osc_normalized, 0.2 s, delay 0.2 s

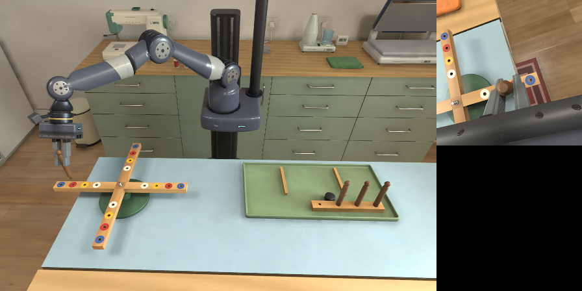R 611 -488 171, 54 -2 -84, -2 -100 1, 15. Base. Camera 1226 27 766, -77 -4 -64, -4 100 -1

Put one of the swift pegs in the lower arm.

[-0.002, -0.002, -0.006, 0.000, 0.000, 0.000, 1.00, 0.000, 0.000, 0.000]
